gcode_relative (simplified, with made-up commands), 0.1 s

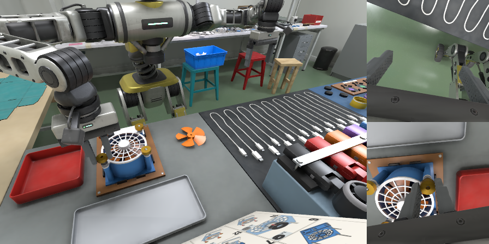R 445 -295 907, -1 0 -100, 1 -100 0, 24. L 266 381 972, 0 0 -100, 0 -100 0, 110. Base. Camera 789 -259 1223, -70 38 -60, 47 88 0

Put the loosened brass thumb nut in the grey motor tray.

T1 G91 G1 X7.6 Y-5.0 Z3.2 A0.0 B0.0 C-12.4 S0.4
